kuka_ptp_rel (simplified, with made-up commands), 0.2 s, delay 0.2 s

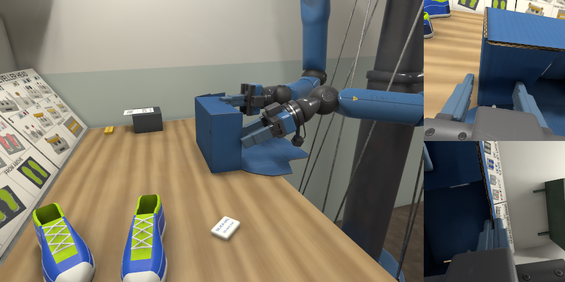R joints -35 -22 114 -94 -21 2, 472 -39 166, 97 24 6, -6 0 100, 3. L joints -25 -25 121 -27 -33 30, 463 95 97, 91 -15 -39, -17 -99 0, 60. Torso joints 726. Base. Camera 698 667 322, -23 -91 -35, -96 26 -3

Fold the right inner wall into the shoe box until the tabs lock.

R: PTP_REL {A1 -0.06, A2 0.02, A3 -0.01, A4 0.05, A5 -0.05, A6 -0.07}
R: GRIP(0.1)
L: PTP_REL {A1 2.28, A2 2.78, A3 -2.17, A4 0.94, A5 -0.15, A6 -1.22}
L: GRIP(60.1)
